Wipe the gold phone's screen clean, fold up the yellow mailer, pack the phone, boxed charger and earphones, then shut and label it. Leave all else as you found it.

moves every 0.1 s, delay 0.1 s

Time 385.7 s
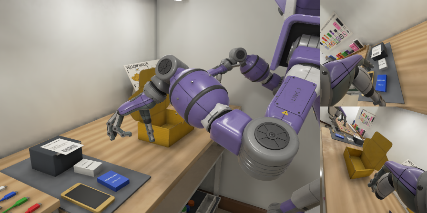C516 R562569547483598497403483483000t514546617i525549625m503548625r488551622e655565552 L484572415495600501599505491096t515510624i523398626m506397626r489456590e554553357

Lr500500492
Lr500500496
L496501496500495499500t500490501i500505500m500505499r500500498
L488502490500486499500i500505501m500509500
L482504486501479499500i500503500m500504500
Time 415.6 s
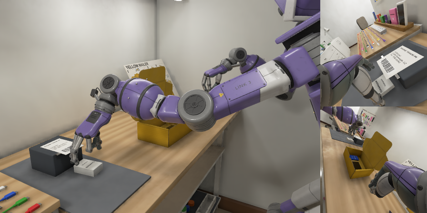C516 R562569547483598497403483483000t513540623i522548625m504550625r488551622e655566552 L447591427491599506547499588089t515505624i524401625m507401625r490460566e529551410

L499522501t500494501i500502500m499503500
L499518501t500481501i500508501m499509500r500500497
L499515500t499497500i500503500m500504500r501500500
L500512500t500492500i500505500m500506500r500500499
L500506500t501479496i499512499m500512498r500499498
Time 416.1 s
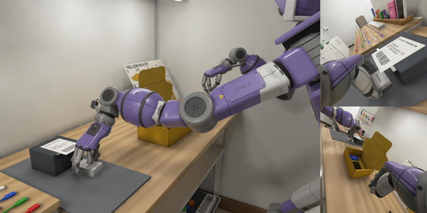C516 R562569547483598497403483483000t513540623i522548625m504550625r488551622e655566552 L446602427492599506547499588062t515489625i524412626m506413625r490460565e530553412

L500502500t500504499i500498499m500499500r500500501
Li500497499
Lt499516500i501495500m500493501
Lt500507500m500498500
Lt500497500i500503500m500503500
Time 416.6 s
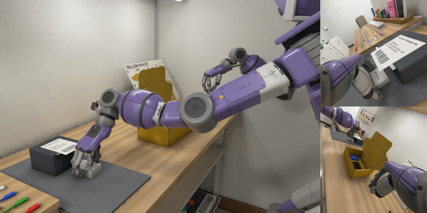C516 R562569547483598497403483483000t513540623i522548625m504550625r488551622e655566552 L446603427492599506547499588067t515494624i524412625m506412625r490460566e530553412

Li500505500m500505500
Lt500495500i500505500m500505500
Lt500495500i500505500m500505500
Lt500496500i500505500m500505500
Lt500496500i500505500m500505500
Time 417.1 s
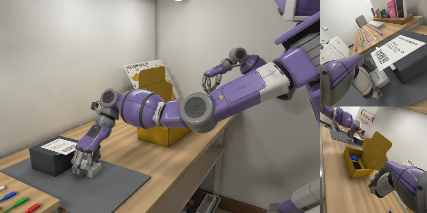C516 R562569547483598497403483483000t513540623i522548625m504550625r488551622e655566552 L446603427492599506547499588055t515488624i524418625m506419625r490460566e530553412

Lt500496500i500505500m500505500
Lt500496500i500505500m500505500
Lt500501500i499500500m500505500
Ri500501500 Lt500497500i500501500m500501500
Lt501491499i500503499m500502499r500500498
